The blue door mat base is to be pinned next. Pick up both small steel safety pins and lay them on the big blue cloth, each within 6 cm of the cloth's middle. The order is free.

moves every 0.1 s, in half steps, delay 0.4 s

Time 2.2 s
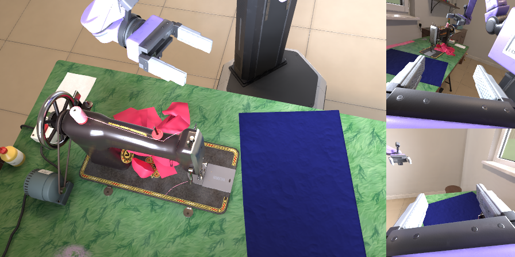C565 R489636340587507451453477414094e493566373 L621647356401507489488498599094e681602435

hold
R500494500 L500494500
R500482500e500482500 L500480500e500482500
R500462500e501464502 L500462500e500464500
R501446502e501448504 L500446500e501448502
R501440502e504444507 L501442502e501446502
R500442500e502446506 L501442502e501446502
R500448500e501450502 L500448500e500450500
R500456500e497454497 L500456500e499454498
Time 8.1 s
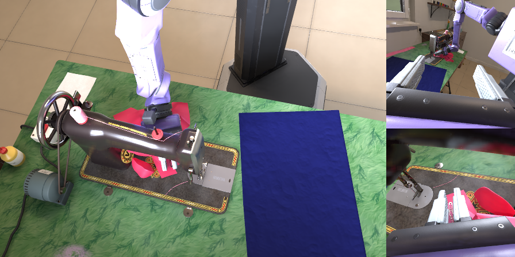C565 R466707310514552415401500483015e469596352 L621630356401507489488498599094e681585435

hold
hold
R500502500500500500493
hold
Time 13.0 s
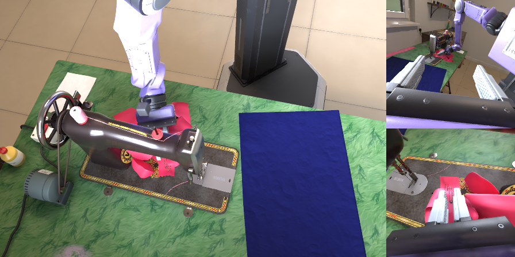C565 R461707318512557419401500485015e470594352 L621630356401507489488498599094e682585435

R500502500500500500500
hold
hold
R498496501
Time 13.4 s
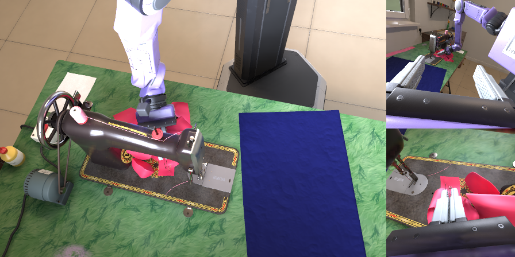C565 R461707318513557419401500485006e471594351 L621630356401507489488498599094e681585435

R498488501500500500509
R499478502
R499472504500500500500
R499464513
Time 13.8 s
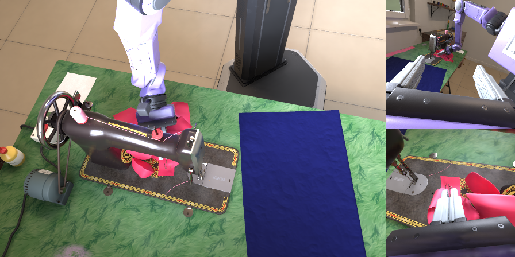C565 R462707318513557419401500485005e471594351 L621630356401507489488498599094e681585435

R497462521
R496464524
R497472521
R499484513
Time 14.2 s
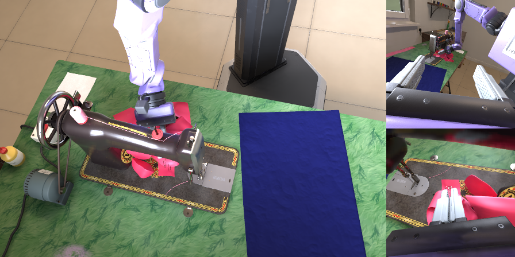C565 R461704318513557419401500485006e472592351 L621630356401507489488498599094e681585435

R500494506
hold
hold
R513496511500498500500
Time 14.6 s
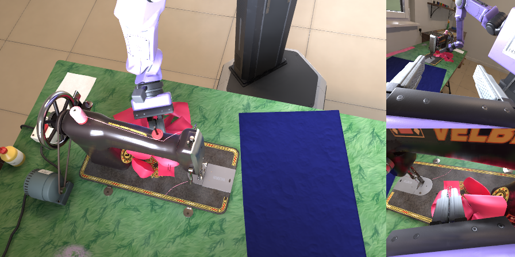C565 R461698322512557419401500485006e475587351 L621630356401507489488498599094e681585435

R531492525500496500500
R560486540500492500500e515488494
R584484546502488499500
R609486536502484499500
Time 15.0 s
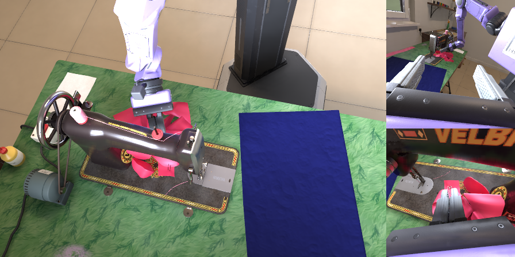C565 R461697323513557419401500485006e475586351 L621630356401507489488498599094e681585435

R621490514502480499500
R628496491502478499500e534486487
R626502475502476501500e541488483
R624506461502476501500e546492480
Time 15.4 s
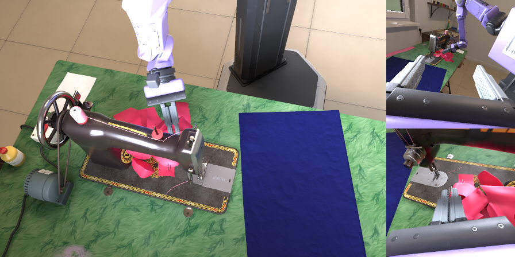C565 R472695330516558420402500480006e477584350 L621630356401507489488498599094e681585435

R620506454502478499500e545494482
R618508445502480499500e547496482
R612510438502480499500e549498481
R608512431502482501500e555502480
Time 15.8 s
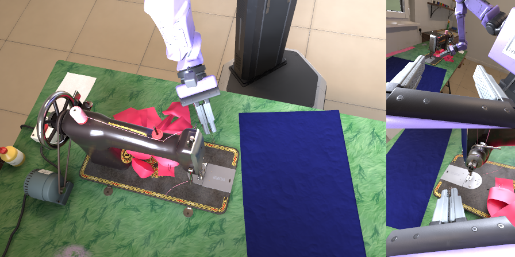C565 R495694328527559424406500467006e483581348 L621630356401507489488498599094e681585435

R603514428502482501500e557504481
R601514426502482499500e561508480
R600514424502482499500
R600514424500482500500
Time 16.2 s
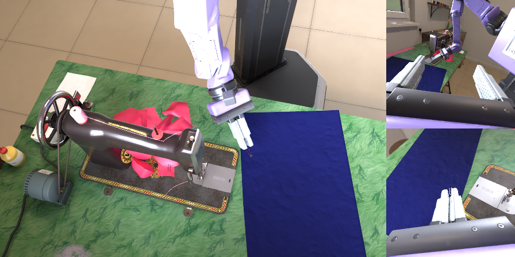C565 R516696318536559428411500455006e491581345 L621630356401507489488498599094e681585435

R597518427501484502500
R583528437501486502500
R564538452502490501500
R536542472502494499500
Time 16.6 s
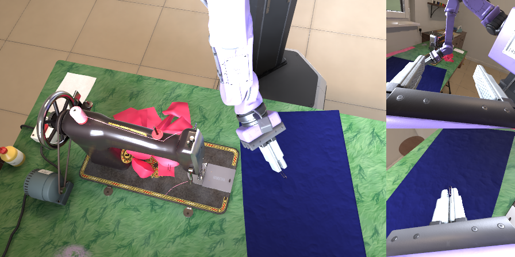C565 R535699304544560433416500445006e502582341 L621630356401507489488498599094e681584435

R513538488
R499526498e509526494
hold
hold
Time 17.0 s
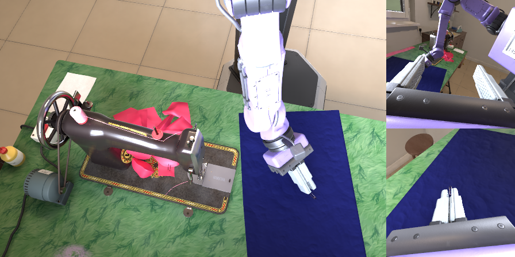C565 R550705293549561437421500439006e512587338 L621630356401507488488498599094e681584435

hold
hold
R498500501500500500510
R498500501500500500508
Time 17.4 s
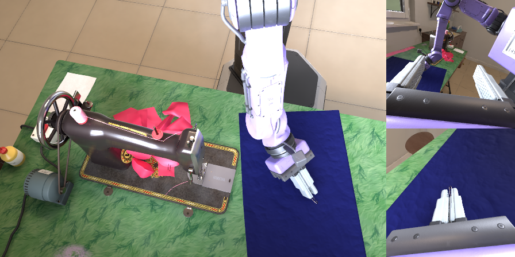C565 R551709293550561438422501438006e514593337 L621630356401507489488498599094e681585435

hold
hold
hold
hold
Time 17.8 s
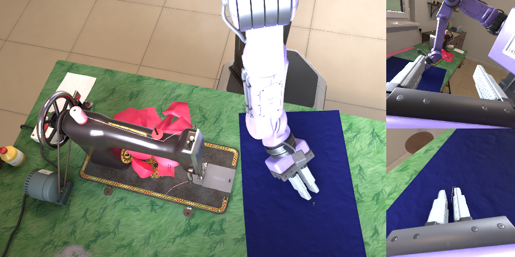C565 R551709293549561438421501438016e514592337 L621630356401507489488498599094e681585435

R500482500 L500500500
R495462503
R474442519498506501500
R448440538496512501500
R425454555496518499500e384466530
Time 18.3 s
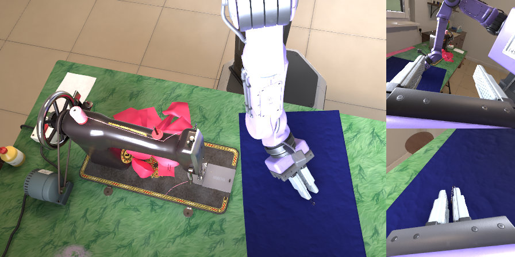C565 R551709293549561438421500438014e514593337 L621630356401507489488498599094e681585435

R413472564496522499500e317502543
R407486572497522497500e308522556
R402488577495524497500e362516557
R401490580495524497500
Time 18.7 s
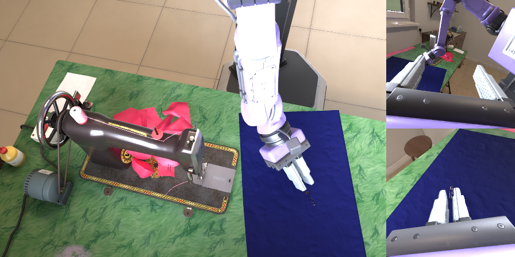C565 R545699297546560435419499442014e510584339 L622630356401507489488498599094e681585435

R398488578494526500500
R393488573494528500500
R385492565493528498500
R376496555493530498500
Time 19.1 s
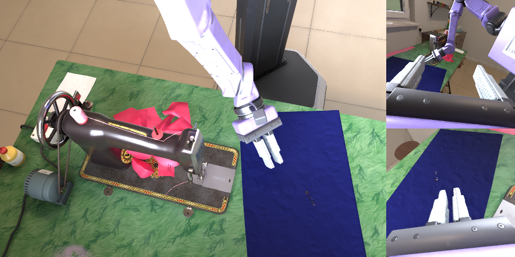C565 R527696310537558427411499454014e481584348 L621630356401507489488498599094e681585435

R369498546493532498500
R367500537493534498500
R364500527493536498500
R367502520494534500500
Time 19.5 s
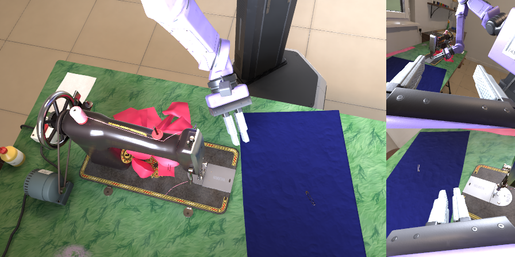C565 R508694322525555420405499469014e473583354 L622630356401507489488498599094e682585436

R370504517494534500500
R392504516494528500500
R420502510496522499500
R454500508
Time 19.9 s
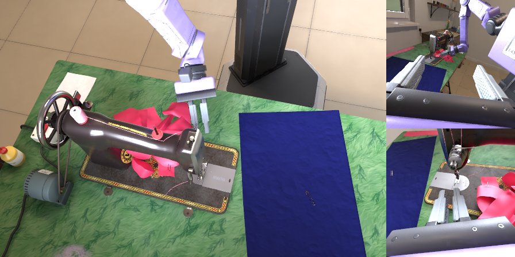C565 R484693329509552415401500489014e468584358 L621630356401507489488498599094e681585435

R478500504498506501500
hold
hold
hold
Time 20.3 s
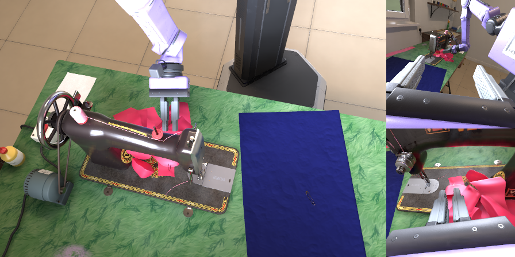C565 R466694331496549413400501505014e465585360 L621630356401507489488498599094e681585435

R500506484
R502512467500502500500
R499522442500504500500
R500528430
R500532421500504500500e483524506
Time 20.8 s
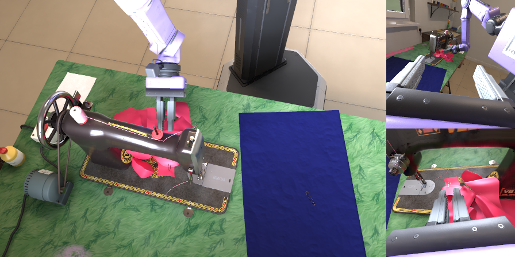C565 R464694331494548413400500507014e464586361 L621630356401507489488498599094e681585435

R499532426502504499500e477528514
R499534442502504499500e478534512
R499536463
R499532482
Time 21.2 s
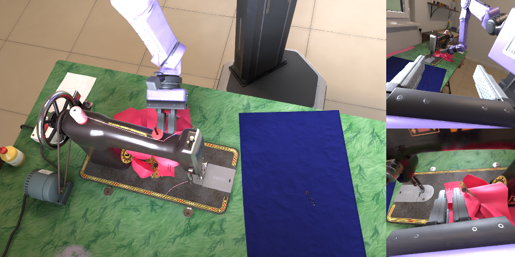C565 R464698322493548413400500508014e463588361 L621630356401507489488498599094e681585435

R500524492
R500514500
hold
hold
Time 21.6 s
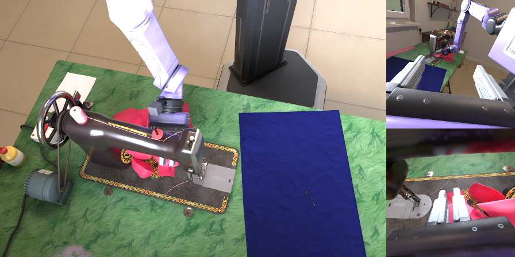C565 R464704311491549413401500511014e460594362 L621630356401507489488498599094e682585435

hold
hold
R500500500500500500493
hold
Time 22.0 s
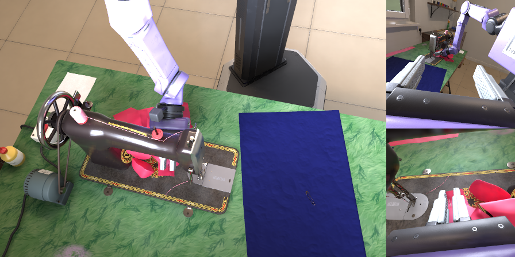C565 R464707310491549413401500511014e458597363 L621630356401507489488498599094e682585435

R500500500500500500504
hold
hold
hold
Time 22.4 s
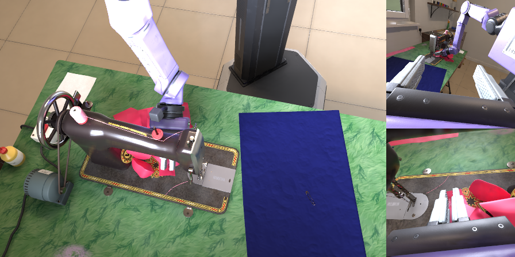C565 R464707310491549413401500511003e458597363 L621630356401507489488498599094e681585435

hold
hold
hold
hold
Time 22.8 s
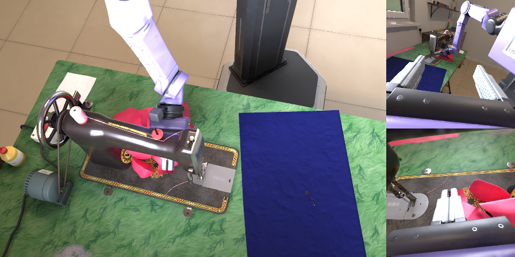C565 R464707310491549413401500511005e458597363 L621630356401507489488498599094e681585435

hold
hold
hold
hold
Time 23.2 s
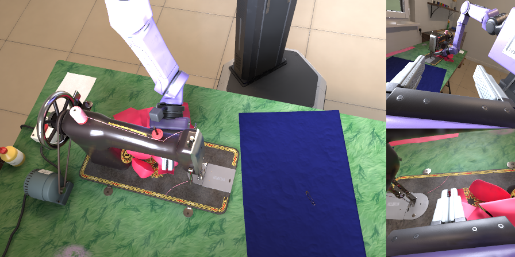C565 R464707310491549413401500511005e458597363 L621630356401507489488498599094e681585435

R500500500500500500497
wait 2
R500500500500500500509
hold
R500500500500500500497
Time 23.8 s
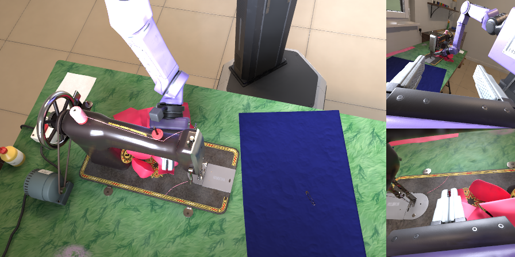C565 R464707310491549413401500511005e458597363 L621630356401507489488498599094e681585435

hold
hold
hold
hold
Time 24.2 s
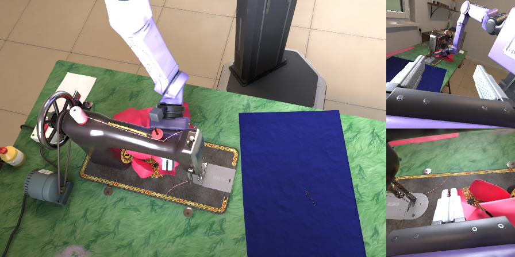C565 R464707310491549413401500511002e458597363 L621630356401507489488498599094e681585435

hold
hold
R501494502
R501490502
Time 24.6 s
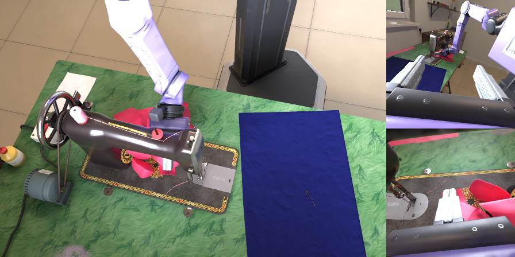C565 R464707310491549413401500511000e458597363 L621630356401507489488498599094e681585435

R501486504
R501486504
R502484506
R500482508
R500480508
R502482508
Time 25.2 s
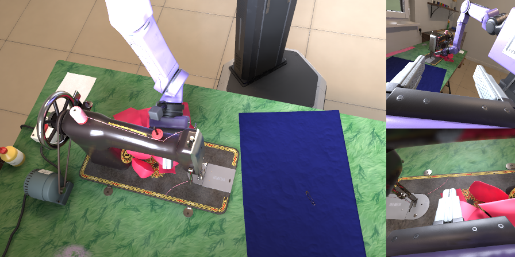C565 R464706311491549413401500511000e459596363 L621630356401507489488498599094e681585435

R501488504
Re497496505
hold
hold
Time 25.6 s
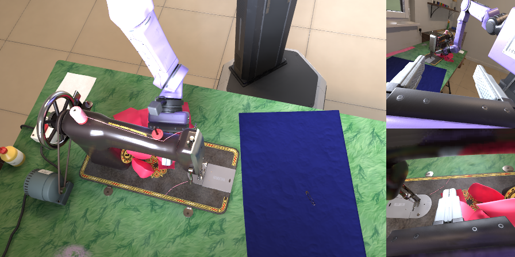C565 R464702312491549413401500511000e460592362 L621630356401507489488498599094e681585435

hold
R500500500500496500500
R499504498500490500500
R499506498498484501500
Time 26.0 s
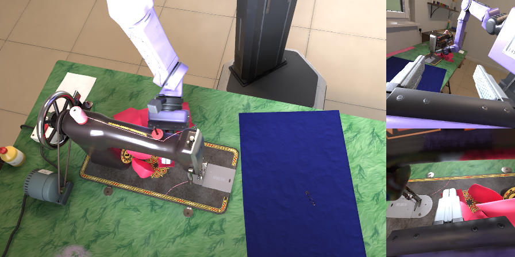C565 R464701312491549413401500511000e460591362 L621630356401507489488498599094e681585435

R499506496498482501500
R499506498498480501500
R497506497500480500500
R498506499500482500500
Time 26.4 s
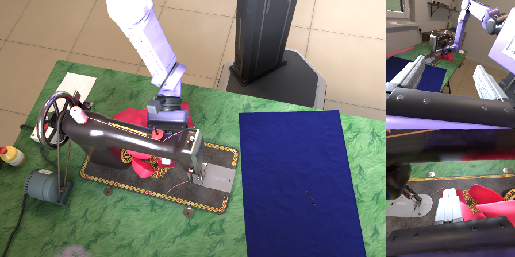C565 R464702312494549413400500507000e460591362 L621630356401507489488498599094e681585435

R498506499500482500500
R500510500500484500500
R498514499500484500500
R499518498
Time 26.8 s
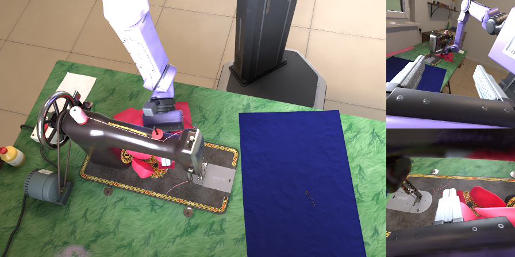C565 R464703311505548412400500495000e460593362 L621630356401507489488498599094e681585435

R500520500
hold
R501506502
hold
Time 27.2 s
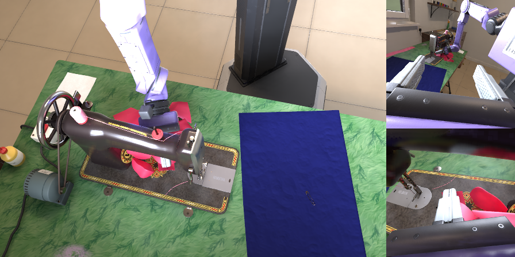C565 R464705311514548413401500484000e460594362 L621630356401507489488498599094e681585435

hold
hold
hold
R500500500500500500510
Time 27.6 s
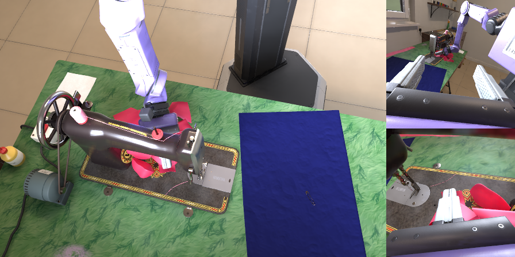C565 R464707311514548413401500484000e459597363 L621630356401507489488498599094e681585435

R500500500500500500507
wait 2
R500498500
R499496498498500501500
R501494498496500499500
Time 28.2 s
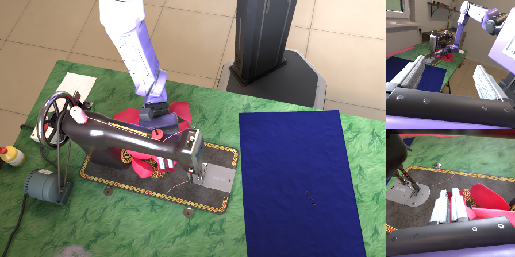C565 R464707311514548413401500484005e459597363 L621630356401507489488498599094e681585435

R501492496494500500500
R501494496
R501496496
hold
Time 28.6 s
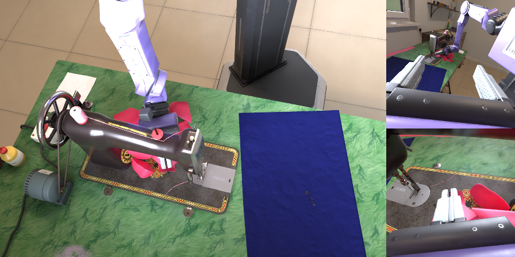C565 R463707311514548413401500484004e459597363 L621630356401507489488498599094e681585435

hold
hold
hold
hold
